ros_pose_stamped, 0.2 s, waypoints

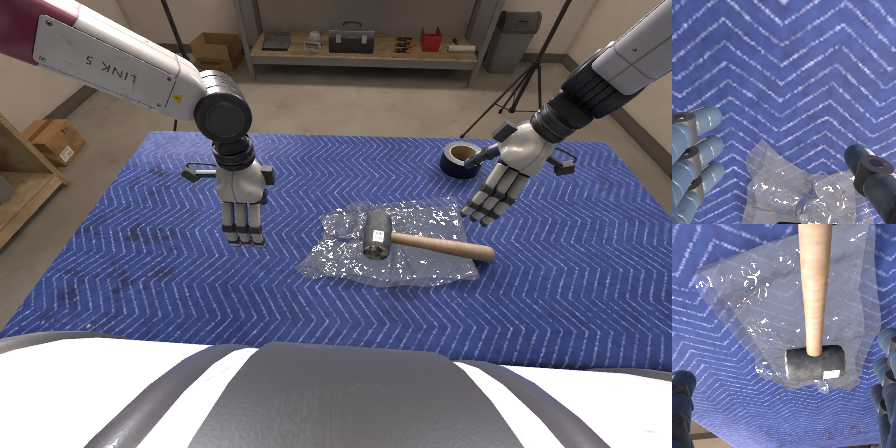R 577 -242 178, 6 39 -92, -99 14 0, 126, tips 0 -76 145, 23 74 147, 0 74 147, -23 74 147. L 498 184 141, 0 1 -100, 100 -1 0, 89, tips 0 54 145, 23 -53 147, 0 -52 147, -23 -53 147. Camera 151 5 579, 62 4 -79, 6 -100 0
right_pose: {position: {x: 0.5768, y: -0.2419, z: 0.1776}, orientation: {x: -0.644, y: 0.739, z: 0.130, w: 0.152}}
right_gripper: {position: 0.1261}
right_thumb: {thumb_x: 0.0000, thumb_y: -0.0756, thumb_z: 0.1451}
right_index: {index_x: 0.0230, index_y: 0.0742, index_z: 0.1465}
right_middle: {middle_x: 0.0000, middle_y: 0.0740, middle_z: 0.1467}
right_ring: {ring_x: -0.0230, ring_y: 0.0741, ring_z: 0.1469}
left_pose: {position: {x: 0.4977, y: 0.1838, z: 0.1411}, orientation: {x: -0.711, y: -0.704, z: -0.002, w: 0.004}}
left_gripper: {position: 0.0891}
left_thumb: {thumb_x: 0.0000, thumb_y: 0.0543, thumb_z: 0.1453}
left_index: {index_x: 0.0230, index_y: -0.0529, index_z: 0.1469}
left_middle: {middle_x: 0.0000, middle_y: -0.0525, middle_z: 0.1467}
left_ring: {ring_x: -0.0230, ring_y: -0.0529, ring_z: 0.1468}

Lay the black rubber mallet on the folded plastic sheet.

right_pose: {position: {x: 0.5773, y: -0.2444, z: 0.1778}, orientation: {x: -0.643, y: 0.739, z: 0.129, w: 0.151}}
right_thumb: {thumb_x: 0.0000, thumb_y: -0.0759, thumb_z: 0.1453}
right_index: {index_x: 0.0230, index_y: 0.0744, index_z: 0.1466}
right_middle: {middle_x: 0.0000, middle_y: 0.0739, middle_z: 0.1468}
right_ring: {ring_x: -0.0230, ring_y: 0.0740, ring_z: 0.1470}
left_pose: {position: {x: 0.4977, y: 0.1841, z: 0.1408}, orientation: {x: -0.711, y: -0.704, z: -0.001, w: 0.004}}
left_gripper: {position: 0.0897}
left_thumb: {thumb_x: 0.0000, thumb_y: 0.0547, thumb_z: 0.1453}
left_index: {index_x: 0.0230, index_y: -0.0526, index_z: 0.1467}
left_middle: {middle_x: 0.0000, middle_y: -0.0529, middle_z: 0.1467}
left_ring: {ring_x: -0.0230, ring_y: -0.0535, ring_z: 0.1466}
